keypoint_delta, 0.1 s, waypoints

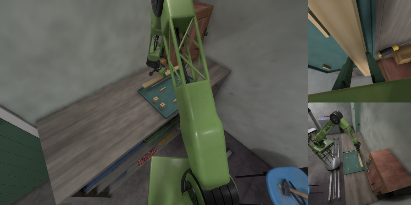R 85 697 858, 39 86 32, -64 -1 77, 35. Base. Camera 785, 0 78 62, 100 0 0

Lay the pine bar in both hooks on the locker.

R501496500478500525523501471 B500500500
